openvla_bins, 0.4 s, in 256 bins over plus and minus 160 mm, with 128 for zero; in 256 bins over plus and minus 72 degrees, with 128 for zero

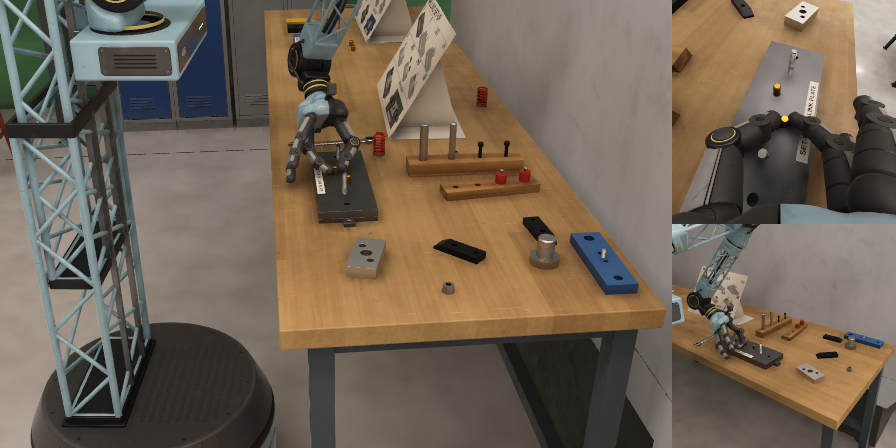R -4 -130 1815, 21 90 -39, -96 10 -28, 8, tips 0 -16 175, 30 99 175, 0 15 179, -30 94 176. Base. Camera 775, -1 -89 -47

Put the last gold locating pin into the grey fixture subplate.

128 120 123 128 128 128 22 128 124 128 128 130 127 128 133 127 128 130 127 128 128 128
